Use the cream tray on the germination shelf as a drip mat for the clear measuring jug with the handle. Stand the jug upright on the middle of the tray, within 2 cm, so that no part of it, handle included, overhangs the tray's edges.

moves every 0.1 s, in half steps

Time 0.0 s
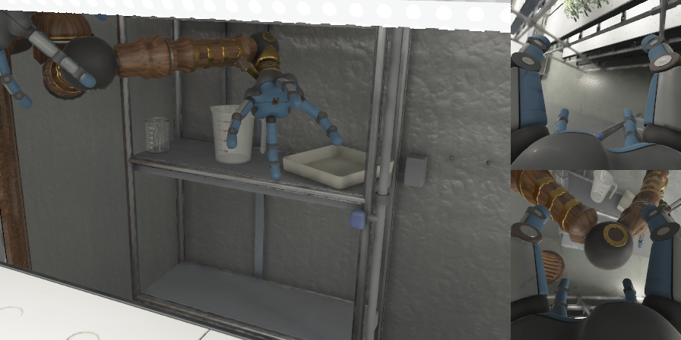C518 R408534521546564562562527426196t500390679i609500679m500609679r391500679e325545408 L516575530518556419403498478196t500610679i610500679m500390679r390500679e418537528

R499498504 L499498504
Rt500504500i497500500m500497500r503500500 L508514492504500499500e498494500
Rt500508503i488500504m500488504r512500504 L524536472507500496500e494482501
R497500505t500502500i498500500m500498500r502500500 L535558463515500494500e494484501
Rt500503501i494500502m500494502r506500502 L538576471522500491500e497518495
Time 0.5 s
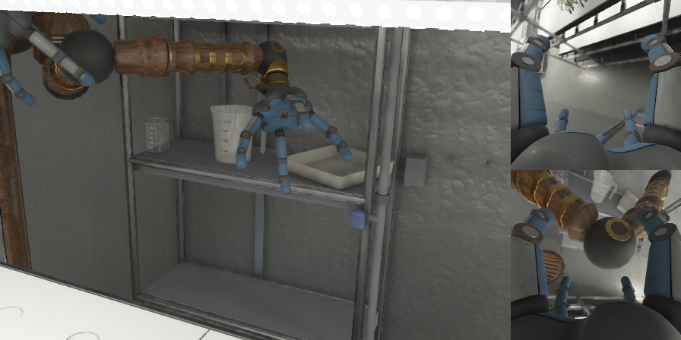C518 R408534521546564562562527426188t500395680i603500681m500603681r397500681e325545408 L522585524519562424402503478196t500610679i610500679m500390679r390500679e417534528

Rt500513503i480500504m500480504r520500504 L539590483526502490500e504558489
Rt500499499i501500499m500501499r499500499 L538598495528502489500e506576488
Rt500507501i489500502m500489502r511500502 L534600506528502487500e508582492
Rt500492497i512500496m500512496r488500496 L529600512528504487500e507586494
R501496512 L524600517528506487500e503586495
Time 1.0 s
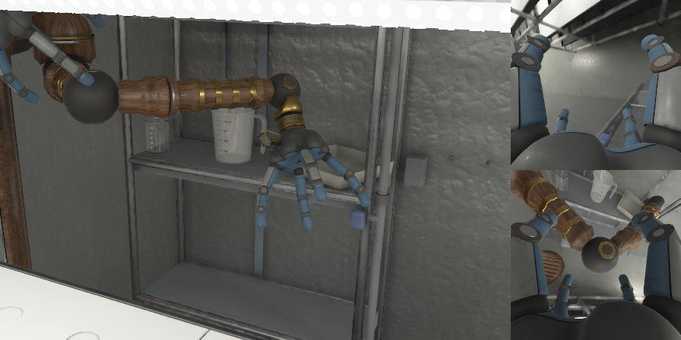C518 R408534521546564562562527426178t500399680i597500682m500597682r403500682e325545408 L532613523523578442403518485196t500610679i610500679m500390679r390500679e419553526

R509496521500498498500 L521602520530506487500e500582498
R524496542499494494500t500498499i505500498m500505498r495500498 L516600523528508489500
R542496564498490492500 L512598524528510489500
R554498582495488489500e584460518 L509588522524510490500
R558506591494486485500e587462523 L502578518521510493500e490578509
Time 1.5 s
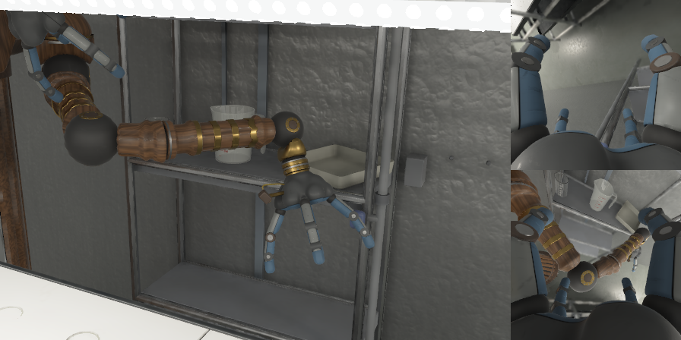C518 R419533536545562564570520431190t500395679i605500679m500605679r395500679e339537410 L536640528527588460404529500196t500610679i610500679m500390679r390500679e418574526

R555514596496486482500e588472527 L495562513517510494500e487566507
R553522595496484481500e587482529 L489550507516510496500
R550526591495484477500 L485534499512508497500
R549532589494484475500 L483526496508508498500
R548536592492482473500 L483518490506508501500
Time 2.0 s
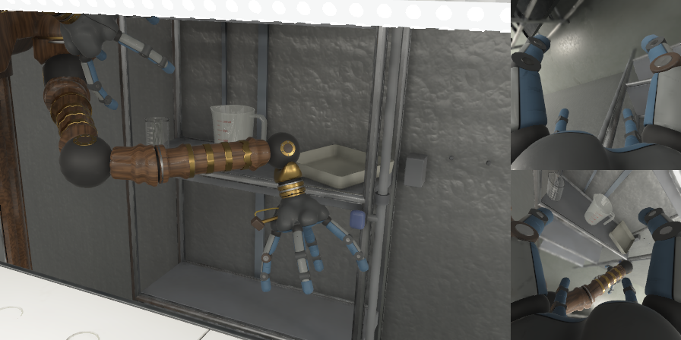C518 R435541560546558568582502443190t500395679i605500679m500605679r395500679e364529420 L533652528526591469406531513196t500610679i610500679m500390679r390500679e413586527

R550540591491482471500e582494545 L484510483504508501500
R552542591493484471500e578500546 L481502482502506501500
R550542591493484471500e579506549 L479494480501506504500
R547542590491482471500e580512553 L479488478499506504500
R549544589491482469500e580522555 L479484480499504504500
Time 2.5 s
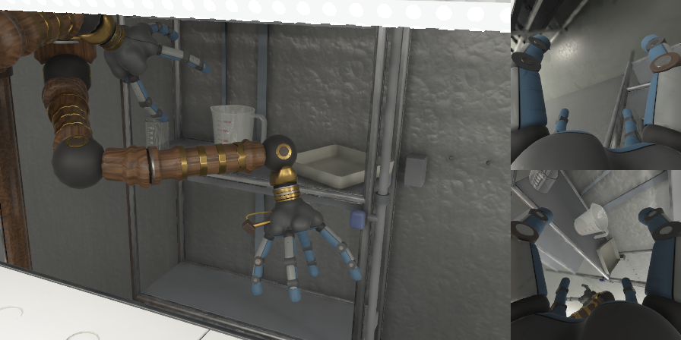C518 R450552585548551571588475459190t500395679i605500679m500605679r395500679e388527434 L528651522522592469406528519196t500610679i610500679m500390679r390500679e410587526

R551542589493482469500e579532558 L484484485499502502500
R549542589493482469500e576538561 L488488491499502502500
R551540589493482469500e570538564 L491492496
R554538590493484469500e567538567
R550536585493484471500e558538565 L499496502498500500500
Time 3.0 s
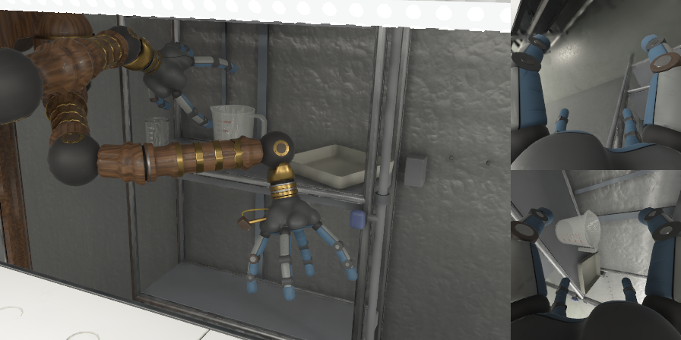C518 R465563609549543576582447477190t500395679i605500679m500605679r395500679e408535452 L526649519520593468406527520196t500610679i610500679m500390679r390500679e408585524

R547532579494484473500e548534559 L499498502
R537524561495488477500e536526547
R524514542498494484500e524522531
R511506522500496492500e512514516
R502502508499498496500
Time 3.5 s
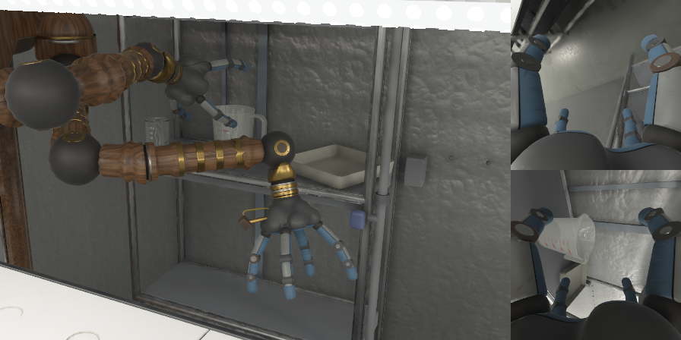C518 R473568621548538579575435486190t500395679i605500679m500605679r395500679e418541464 L526649520520592467406527519196t500610679i610500679m500390679r390500679e408585524

hold
hold
R498500500
hold
hold
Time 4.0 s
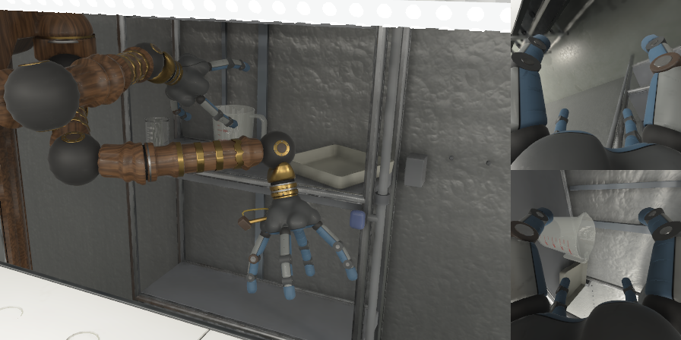C518 R473568621548538579574435486190t500395679i605500679m500605679r395500679e418541464 L526649519520592467406527519196t500610679i610500679m500390679r390500679e408585524

R495500505 L497496505
L495496505
hold
hold
R499500504500502500500
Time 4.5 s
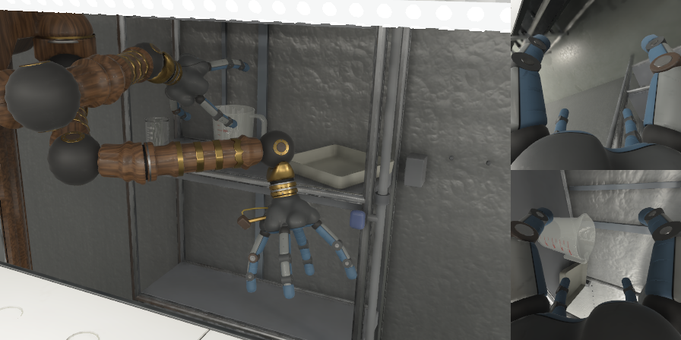C518 R473568621548538579574435486190t500395679i605500679m500605679r395500679e418541464 L525649520520592467406527519196t500610679i610500679m500390679r390500679e408585524

R502506516500506500500
R506514534500508500500
R516524552500514500500e533546552
R525530562500518500500e537550570
R531530563500512498500e530538569
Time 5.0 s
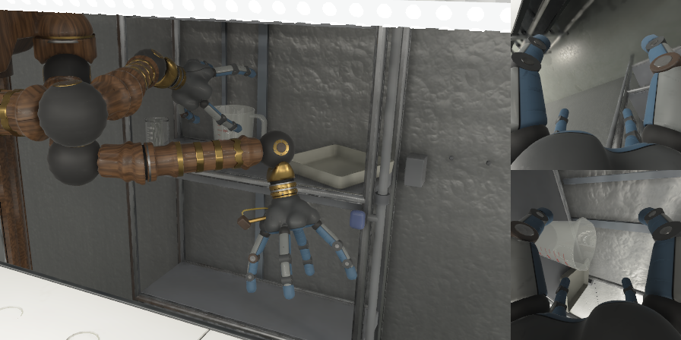C518 R478573632556538574573435478190t500395679i605500679m500605679r395500679e425550476 L526649520520592467406527519196t500610679i610500679m500390679r390500679e408585524

R533526556500506498500e521526557
R528518541e515520538 Le511498504
R518512527e509516522
R513508520e506508517
R508510517e504510516
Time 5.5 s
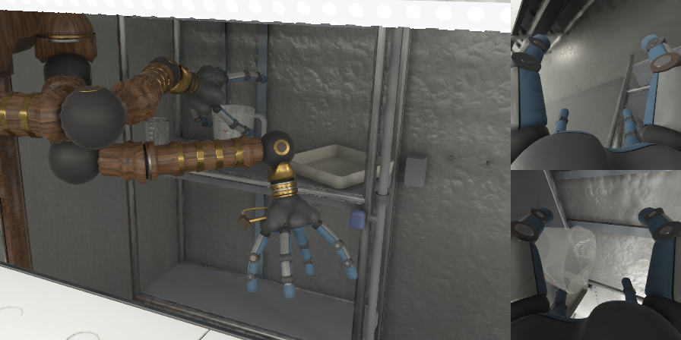C518 R485579642557538573572434477190t500395679i605500679m500605679r395500679e429554488 L526649520520592467406527519196t500610679i610500679m500390679r390500679e408584524

R502504510e501506506 Le511504504
hold
hold
Rt500504500i497500500m500497500r503500500
Rt500510500i492500500m500492500r508500500
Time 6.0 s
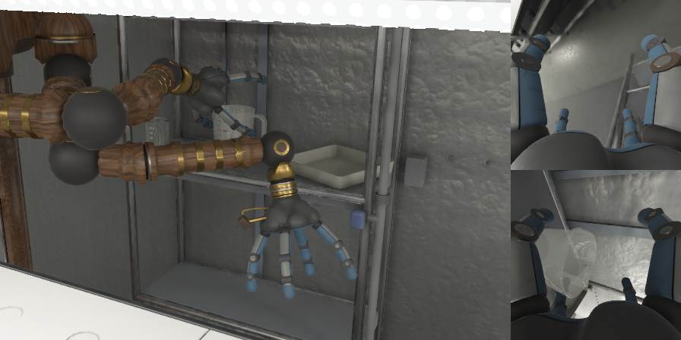C518 R486579642558538573572434477186t500398679i603500679m500603679r397500679e429555489 L526649520520592467406527519196t500610679i610500679m500390679r390500679e408584524

Rt500512500i488500500m500488500r512500500
Rt500509500i489500500m500489500r511500500
Rt500504500i489500500m500489500r498500500
Rt500493500i488500500m500488500
Ri488500500m500488500
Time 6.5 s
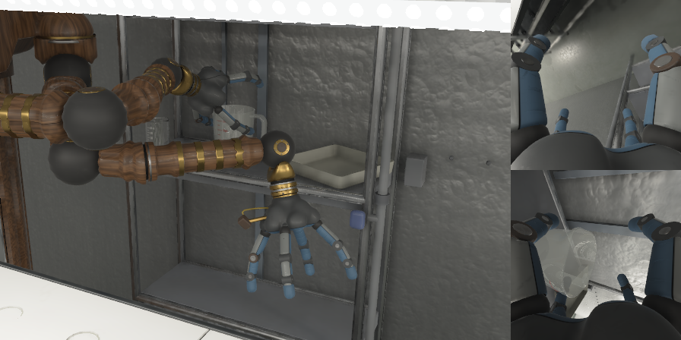C518 R486579642558538573572434477163t500403679i585500679m500585679r401500679e429555489 L526649520520592467406527519196t500610679i610500679m500390679r390500679e408584524

Ri488500500m500488500
Rt500499500i496500500m500496500r501500500
Rt500510500i497500500m500497500r508500501
Rt500508500i498500500m500498500r502500500
Rt500511500i495500500m500495500r499500500
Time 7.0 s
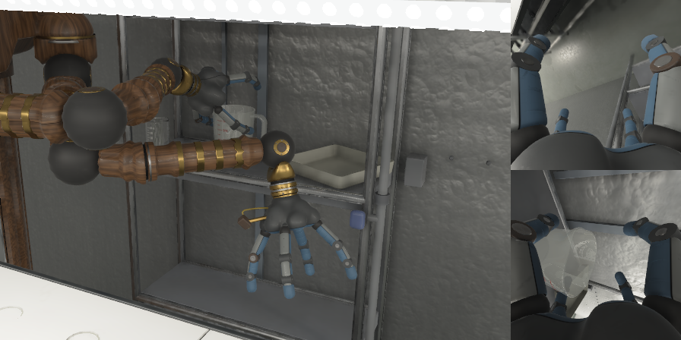C518 R486579642558538573572434477151t500406679i576500679m500576679r402501679e429555489 L526649520520592467406527519196t500610679i610500679m500390679r390500679e408584524

Rt500502500r499499500
Rt500505500r506499501
Rt500506501i494500500m500494500r513499502
Rt500510501i490500499m500490499r517499502
Rt500510501r516498502
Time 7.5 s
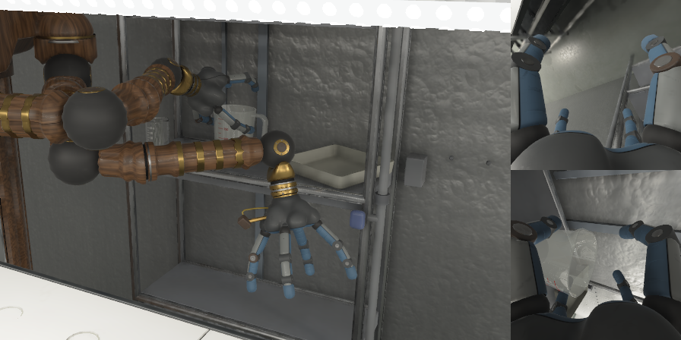C518 R486579642558538573572434477137t500410679i567500678m500567678r405504679e429555489 L526649520520592467406527519196t500610679i610500679m500390679r390500679e408584524

Rt500514500i489500499m500489499r519496501
Ri493500499r517494501
Rm500495500r516492502
R496498501
hold
